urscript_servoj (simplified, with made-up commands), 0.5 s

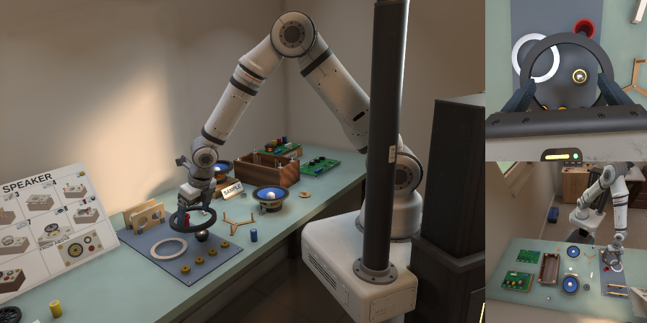R joints -61 30 114 -25 19 -131, 356 463 911, 27 21 -94, 58 -82 -1, 96. Torso joints 501. Base. Camera -571 571 1394, 90 -27 -33, -31 -95 -8
servoj([-1.0584, 0.5223, 1.9983, -0.4445, 0.3262, -2.2941])
rq_move(34)
set_torso([0.501])
set_base([0.000, 0.000, 0.0000])

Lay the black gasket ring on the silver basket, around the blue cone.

servoj([-0.8628, 0.4225, 2.1877, -0.6104, 0.2623, -2.1084])
rq_move(27)
